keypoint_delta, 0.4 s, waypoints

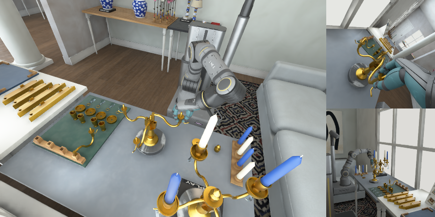R 95 432 386, -5 100 8, -93 -8 35, 9, tips 10 28 106, 20 49 105, 5 51 106. Base. Camera 656, 5 70 71, 100 -7 0

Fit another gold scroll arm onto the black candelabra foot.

R502520499492499499510500497t501511497i499496498m500493497 B500500500
